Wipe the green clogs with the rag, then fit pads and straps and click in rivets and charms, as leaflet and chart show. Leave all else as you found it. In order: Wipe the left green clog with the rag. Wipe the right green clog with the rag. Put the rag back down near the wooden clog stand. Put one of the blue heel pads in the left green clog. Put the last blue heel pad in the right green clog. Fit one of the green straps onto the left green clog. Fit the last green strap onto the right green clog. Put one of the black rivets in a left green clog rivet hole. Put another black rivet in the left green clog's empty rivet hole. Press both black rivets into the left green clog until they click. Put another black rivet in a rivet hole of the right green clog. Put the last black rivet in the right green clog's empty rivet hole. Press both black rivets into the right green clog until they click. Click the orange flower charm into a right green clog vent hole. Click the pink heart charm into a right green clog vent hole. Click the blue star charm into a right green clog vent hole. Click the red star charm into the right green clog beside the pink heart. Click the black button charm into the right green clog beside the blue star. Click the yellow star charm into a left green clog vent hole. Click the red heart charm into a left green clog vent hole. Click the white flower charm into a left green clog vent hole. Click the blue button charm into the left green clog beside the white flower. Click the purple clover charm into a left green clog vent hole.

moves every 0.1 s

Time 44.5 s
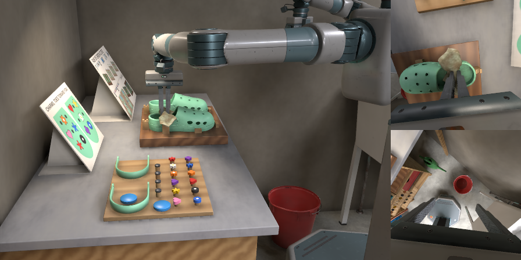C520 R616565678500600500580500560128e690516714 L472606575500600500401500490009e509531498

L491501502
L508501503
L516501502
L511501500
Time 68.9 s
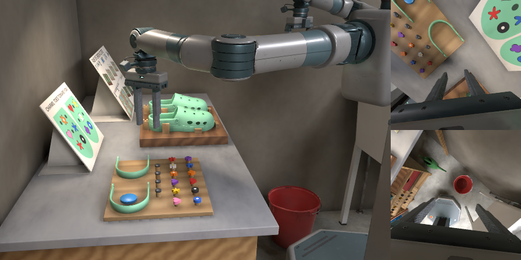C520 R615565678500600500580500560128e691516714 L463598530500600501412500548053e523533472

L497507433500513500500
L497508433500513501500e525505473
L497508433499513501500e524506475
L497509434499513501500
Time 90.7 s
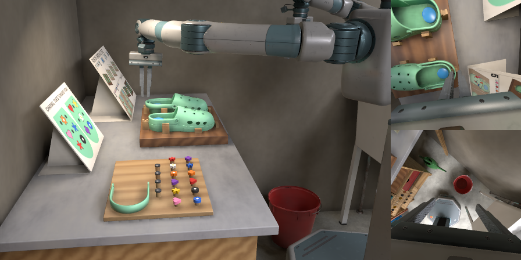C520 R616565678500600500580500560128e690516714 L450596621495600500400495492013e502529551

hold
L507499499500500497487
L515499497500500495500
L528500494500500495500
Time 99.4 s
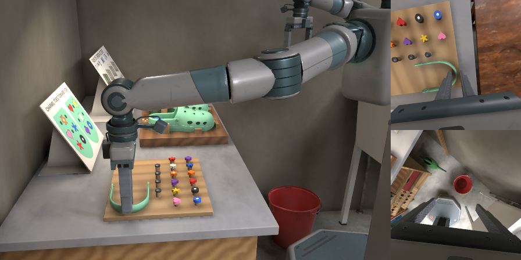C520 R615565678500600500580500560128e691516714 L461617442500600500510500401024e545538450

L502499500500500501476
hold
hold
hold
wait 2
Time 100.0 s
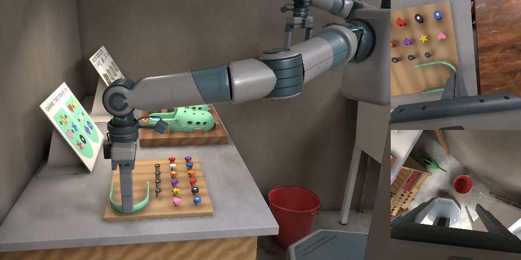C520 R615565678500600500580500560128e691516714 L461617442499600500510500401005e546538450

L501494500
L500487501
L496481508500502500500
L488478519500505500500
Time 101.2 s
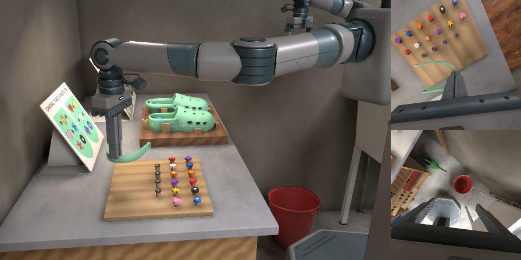C520 R616565678500600500580500560128e691516714 L448599479499600499469498405005e533534461

L493483560499523500500e480499522
L495484559500523500500
L496485558500523500500
L498485558500522500500
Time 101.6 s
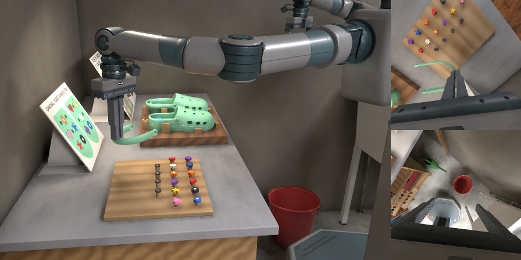C520 R615565679500600500580500560128e691516714 L445594499498600498444498417005e526533468

L499486558500522501500
L499487559500523501500
L500488559500523501500
L501490559500523500500
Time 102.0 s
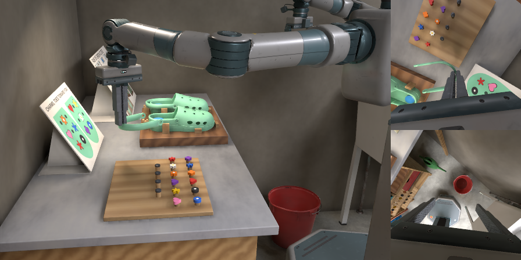C520 R615565679500600500580500560128e691516714 L444590519497600498424496435005e520532476

L503491560500523500500
L504492562500523500500
L506493563500522501500
L507495565500522501500e483495536
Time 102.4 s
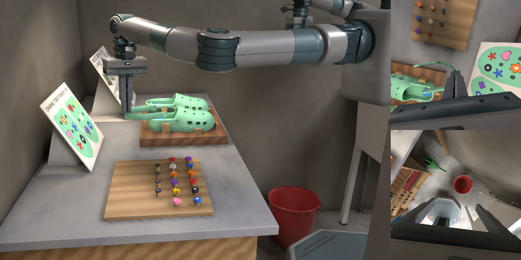C520 R615565679500600500580500560128e690516714 L445588540496600499410496457005e514531486

L510498565500521501500e483493537
L512501565500520501500e484496536
L516506561500519501500e487497533
L519511555500517501500e488501530
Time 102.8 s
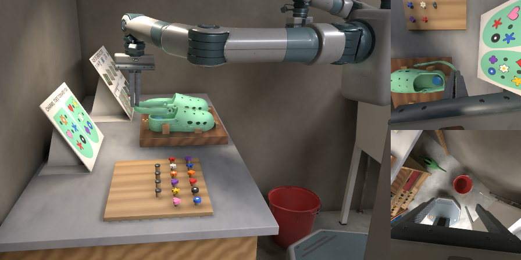C520 R615565679500600500580500560128e690516714 L449590562495600499402495480005e509529497

L520514545501514500500
L519514534501510500500
L514511522501507500500
L509505512
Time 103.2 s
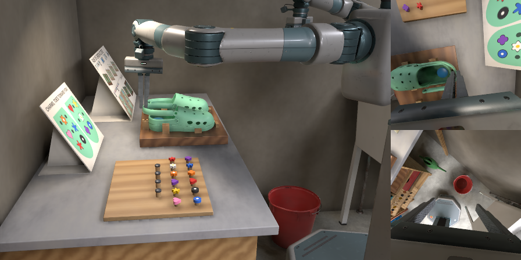C520 R615565678500600500580500560128e690516714 L454595573495600500401495491005e507530503

hold
L502499501
hold
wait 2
L502504500
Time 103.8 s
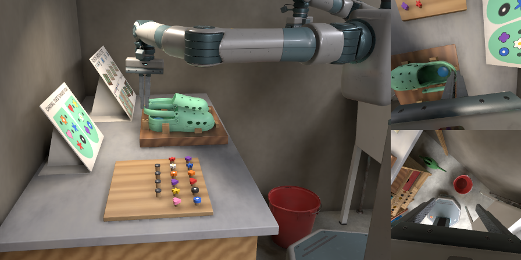C520 R615565678500600500580500560128e690516714 L455595574495600500400495492005e507530503

L503509500
L503512499
L502511499
L502508499
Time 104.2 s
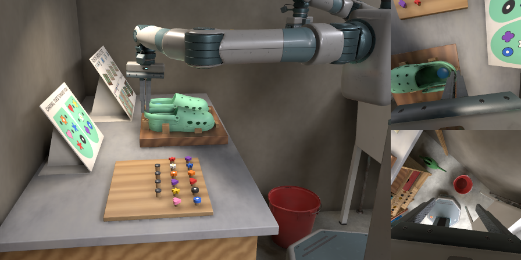C520 R615565678500600500580500560128e690516714 L455599574495600500400495492005e507531503

L502507499501499500500
L502506499
L502506499
hold
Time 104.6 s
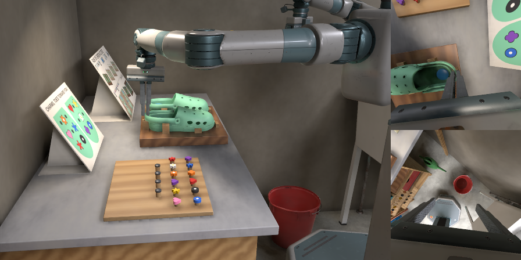C520 R615565678500600500580500560128e690516714 L455602574495600501401495491005e507532502

hold
hold
hold
L501499499499500500510
L501499499499500500508
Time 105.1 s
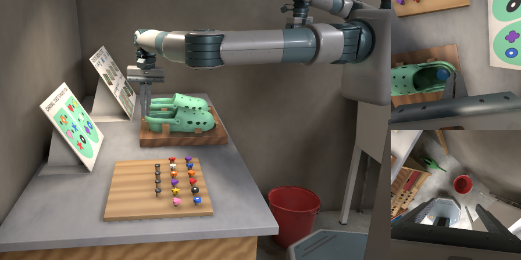C520 R616565678500600500580500560128e690516714 L455602574495600500401495491015e507532502

hold
hold
L501496500
L499493500
L498488500
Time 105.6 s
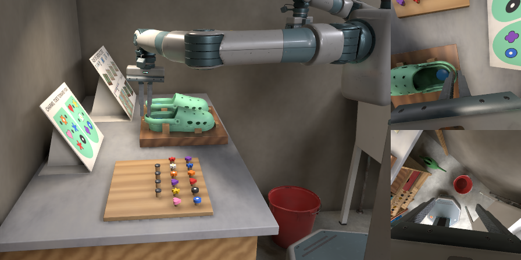C520 R615565678500600500580500560128e690516714 L455602574495600500400495491013e507532503

L499483500
L500483500
L501487500
hold
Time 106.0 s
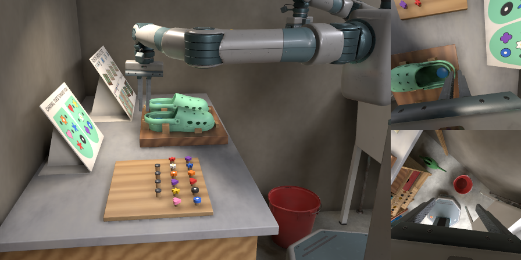C520 R616565678500600500580500560128e690516714 L454597574495600500401495491013e507531503

hold
hold
L504494491502499500514
L506489481505499500500
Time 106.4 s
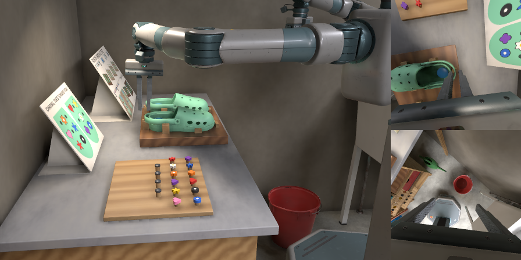C520 R615565679500600500580500560128e690516714 L455596572495600501401495491027e507531503

L510486466509498501500
L512488455512497501500
L514493447514496501500
L515498444516496501500
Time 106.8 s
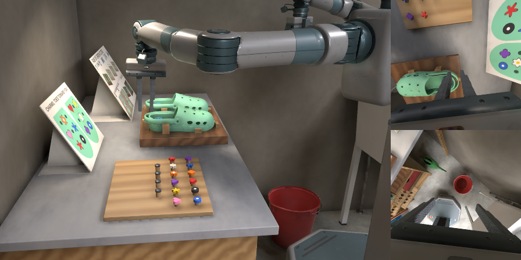C520 R616565678500600500580500560128e690516714 L458593557493599514401495487027e515531484

L516502443518495501500
Re499501500 L516504443519495501500e552507434
L516507443520495502500e555509439
L515510444520495502500e557513445
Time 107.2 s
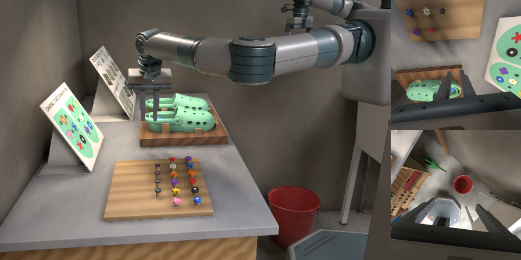C520 R616565678500600500580500560128e691516714 L463595538490593535402497480027e532533461

L515513444520495503500e558515451
L515514444519495503500e558518457
L515517445519495503500e556523464
L515519445518495503500e553530471
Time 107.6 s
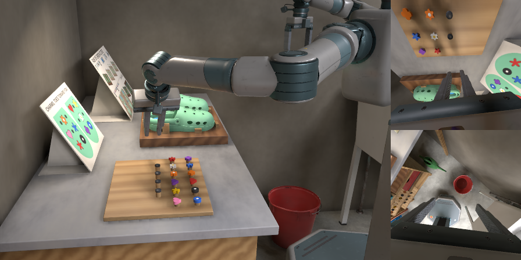C520 R616565678500600500580500560128e691516714 L468600519484582555403499474027e552539445

L514521449516495503500
L513523454513496503500
L510521464510497503500
L508518474507498502500
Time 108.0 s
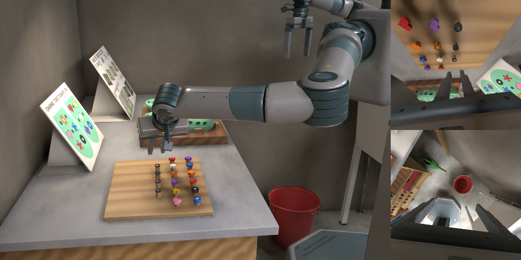C520 R616565678500600500580500560128e690516714 L472608504479572566405500469027e567549439

L505511485
hold
hold
hold
L501505499
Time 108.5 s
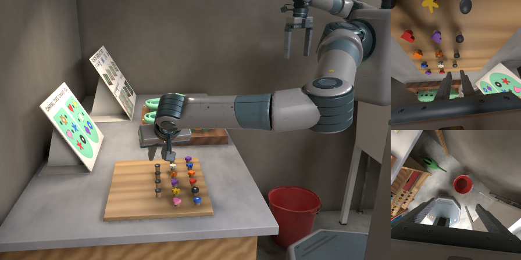C520 R615565679500600500580500560128e690516714 L472610502478571567405500469027e570552438

L501510498
L501513498
L501511499
L501507500
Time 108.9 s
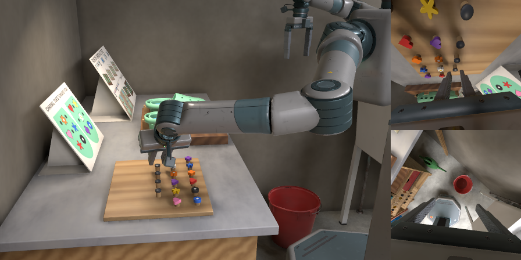C520 R615565678500600500580500560128e690516714 L472614501478571567405500469027e570554439

hold
hold
hold
L501499500500500500473
hold
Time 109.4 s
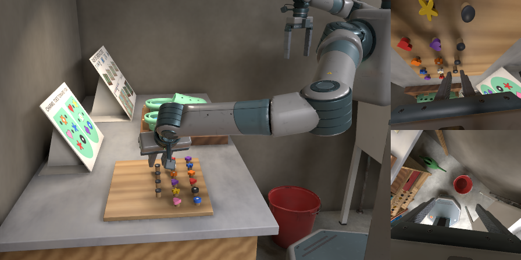C520 R615565678500600500580500560128e690516714 L472615501478571567405500469027e570554439

hold
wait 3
L502497500
L501490500
L499482501499498500500e500496499
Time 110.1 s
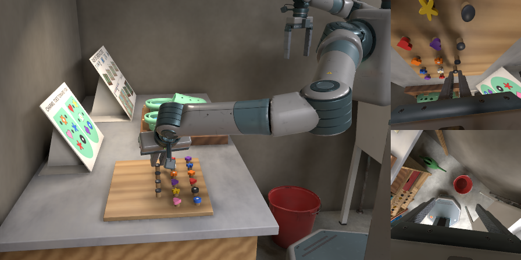C520 R615565678500600500580500560128e690516714 L472615501478571567405500469015e570554439

L494475504497494499500e498486498
L489472509495489499500
L485470514493484498500
L483469517491481497500
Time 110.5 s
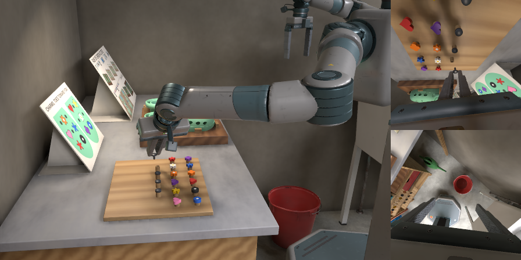C520 R615565678500600500580500560128e690516714 L469606504472575561409500459015e569547438

L483469520490479496500
L484471522491479496500e475459509
Re499500500 L486474524491478495500e473466513
L487476524492478495500
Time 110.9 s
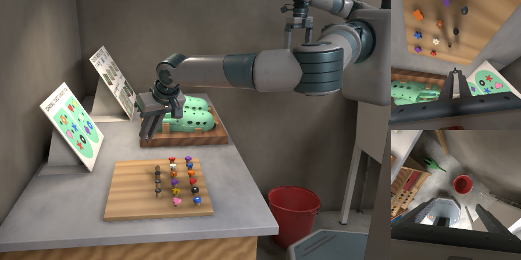C520 R616565679500600500580500560128e690516714 L463597511464583544422499438015e562532440

L489478524491478494500
L491480525492478494500
L492482526492479493500
L493483526493478492500
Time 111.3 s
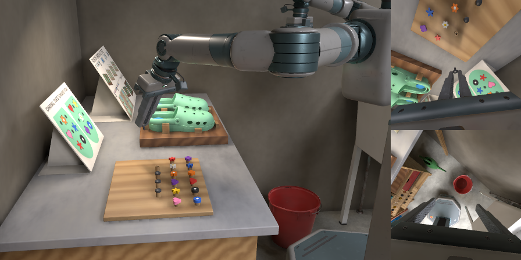C520 R615565679500600500580500560128e690516714 L459590519462589526440497420015e550526447

L494485526493478491500
L495486526493478491500
L496487526494479491500
L497488526494479491500
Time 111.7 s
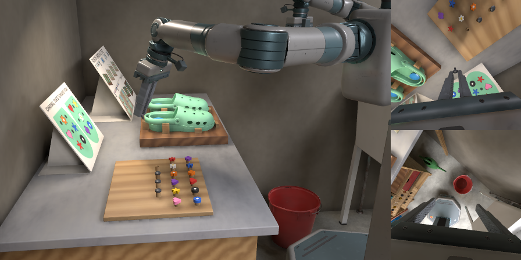C520 R615565679500600500580500560128e690516714 L457586528467594509461496408015e536526458

L498490526495479490500
L499491527495479490500
L500492527496478490500
L500492527496478490500
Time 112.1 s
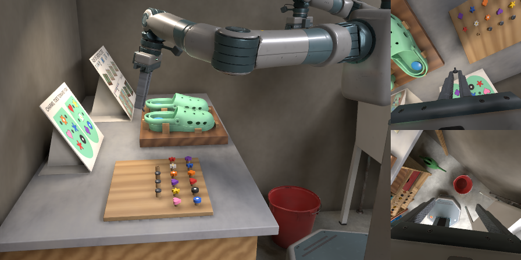C520 R615565679500600500580500560128e690516714 L456583537478598497484494401015e523529473

L501493527497479490500
L501494527498479489500
L502495527499479489500
L503496527499479489500
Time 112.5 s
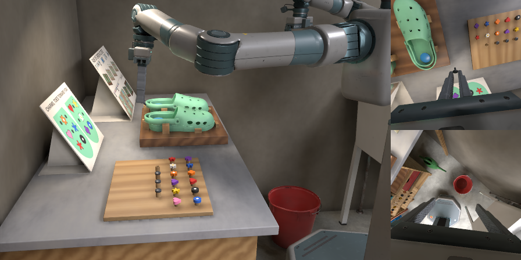C520 R615565679500600500580500560128e690516714 L456581546493599491509492401015e513533488

L503497527500479490500e481503541
L503497527501479490500e484502539
L504498526502479490500e486501536
L505499526502479490500e488502534
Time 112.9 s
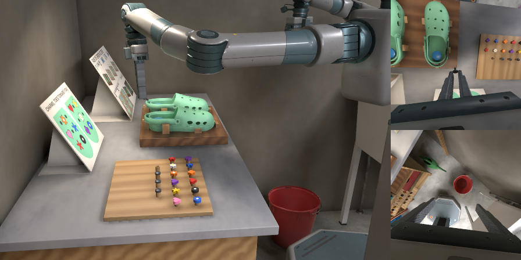C520 R615565679500600500580500560128e691516714 L456581556508599492532490406015e508534501

L506499527503479490500
L506500527503479490500
L506501527504479490500
L507502526505479490500
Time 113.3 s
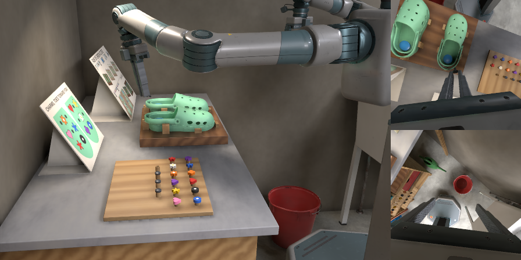C520 R615565679500600500580500560128e691516714 L457581565521598499553487416015e505535510

L508503527506479490500
L508503526506479491500
L509505527507479491500
L510506526507478492500
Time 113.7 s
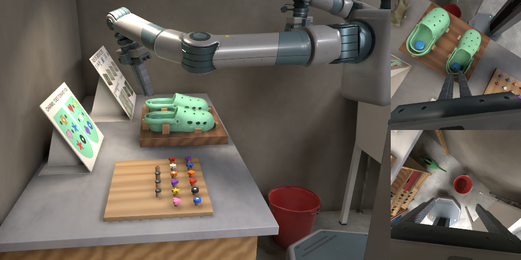C520 R615565678500600500580500560128e691516714 L460583574531594512571485431015e504536513

L511507526508478492500
L512508526508478492500
L512508526509479493500
L513510526510479493500
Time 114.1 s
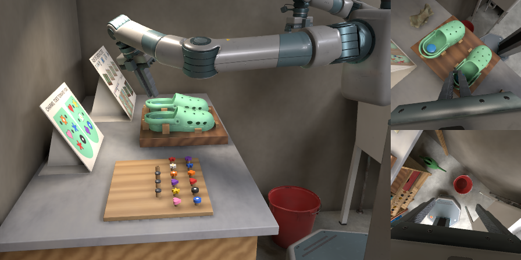C520 R615565678500600500580500560128e691516714 L463586583534590528585484450015e505539510

L515512525510479494500
L516513524510478494500
L518515524511479495500
L519517523511479496500
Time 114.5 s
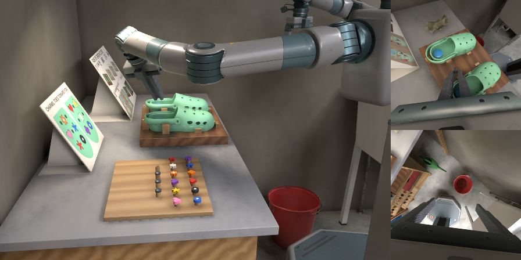C520 R615565678500600500580500560128e691516714 L468591592531583546594482470015e508542501

L520520522511479496500
L522522520511479497500
L524525518511479497500
L524525515511481498500
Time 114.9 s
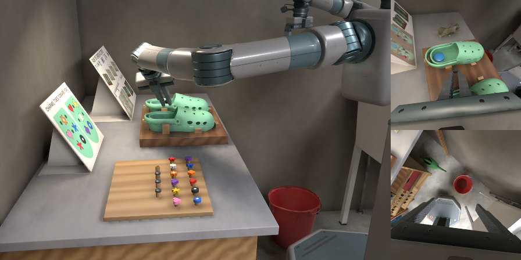C520 R615565679500600500580500560128e691516714 L474599599520576562598480492015e513541489

L521522511509484499500
L517517507507488500500
L511510504504493500500
hold
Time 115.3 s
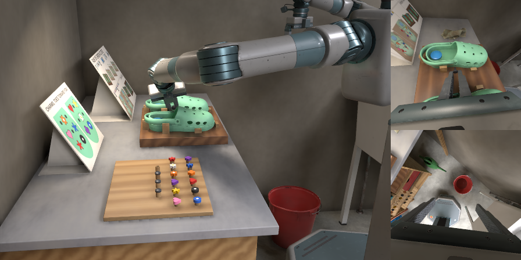C520 R616565678500600500580500560128e690516714 L480605602510570571598479506015e516539483

L503500501501499500500
L502499500
hold
hold
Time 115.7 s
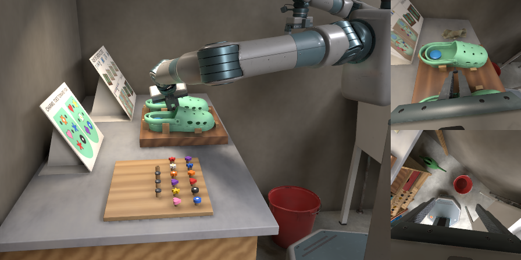C520 R615565679500600500580500560128e690516714 L481606602509569572598479507015e516538482

L502499506
L502499511
L502499514
L501499512
